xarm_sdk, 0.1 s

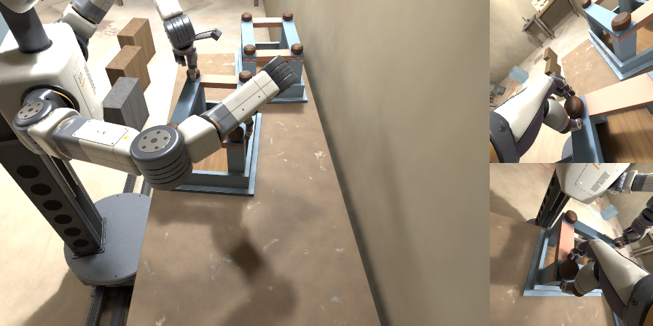R 516 -227 218, 0 0 -100, -78 63 0, 52, tips 15 13 125, 24 80 125, 6 80 125, -10 40 66, -22 39 60. L 442 106 219, 1 0 -100, -10 -99 0, 53, tips 15 -13 125, 23 -81 125, 6 -81 126, -10 -40 66, -21 -39 59. Camera 380 -898 821, 16 67 -73, 97 -24 -1
right.set_servo_cartesian([515.6, -227.3, 218.1, 179.9, 0.2, -128.9])
right.set_gripper_position(463)
right.move_thumb(14.7, 12.7, 124.6)
right.move_index(24.1, 79.9, 125.3)
right.move_middle(6.2, 80.1, 125.4)
right.move_ring(-10.1, 40.1, 65.7)
right.move_little(-21.5, 38.6, 59.6)
left.set_servo_cartesian([442.2, 106.3, 218.8, -180.0, -0.3, -5.9])
left.set_gripper_position(467)
left.move_thumb(14.9, -12.9, 124.6)
left.move_index(23.3, -80.6, 125.4)
left.move_middle(6.1, -80.6, 125.8)
left.move_ring(-9.6, -40.2, 66.1)
left.move_little(-21.0, -38.9, 59.4)

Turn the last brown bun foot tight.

right.set_servo_cartesian([516.1, -227.1, 217.8, 180.0, 0.1, -129.0])
right.set_gripper_position(464)
right.move_thumb(14.2, 12.0, 124.7)
right.move_index(24.1, 79.5, 125.3)
right.move_middle(6.2, 79.6, 125.5)
right.move_ring(-10.1, 40.2, 65.1)
right.move_little(-21.3, 38.6, 59.7)
left.set_servo_cartesian([443.2, 106.1, 218.8, -180.0, -0.2, -6.2])
left.set_gripper_position(468)
left.move_thumb(15.1, -12.3, 124.6)
left.move_index(23.3, -80.5, 125.4)
left.move_middle(6.1, -80.2, 125.9)
left.move_ring(-9.6, -40.2, 65.5)
left.move_little(-20.8, -38.8, 59.3)
